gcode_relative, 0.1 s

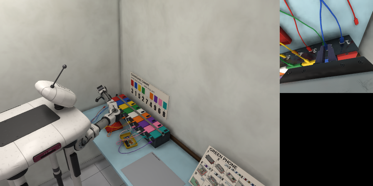R 814 360 99, 36 -8 -93, 24 97 1, 11. Base. Camera -247 -981 1297, 63 57 -53, 68 -73 3

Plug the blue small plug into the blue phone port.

G91 G1 X7.2 Y-3.7 Z2.5 A0.1 B0.1 C0.5 S0.0
